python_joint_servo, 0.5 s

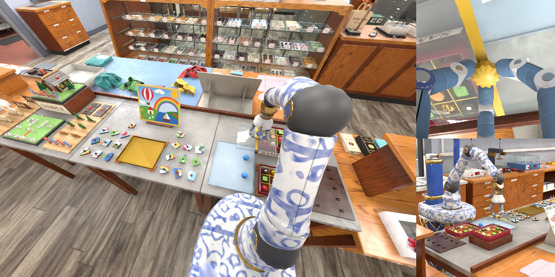R joints -10 27 -9 101 4 52 -47, 529 20 126, 3 -2 -100, 69 72 1, 22, tips 0 -20 147, 18 10 146, -15 9 146. Torso joints 525. Base. Camera 12 169 713, 59 14 -80, 23 -97 0
arm.servo_j([-0.173, 0.463, -0.155, 1.756, 0.065, 0.899, -0.814])
arm.gripper.move(0.022)
arm.move_thumb(0.000, -0.020, 0.147)
arm.move_index(0.018, 0.010, 0.146)
arm.move_middle(-0.015, 0.009, 0.146)
torso.move(0.525)
base.move(0.000, 0.000, 0.000)

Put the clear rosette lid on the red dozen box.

arm.servo_j([-0.054, 0.214, -0.205, 2.144, 0.028, 0.747, -0.966])
arm.gripper.move(0.008)
arm.move_thumb(0.000, -0.009, 0.142)
arm.move_index(0.005, 0.002, 0.140)
arm.move_middle(-0.003, 0.000, 0.139)
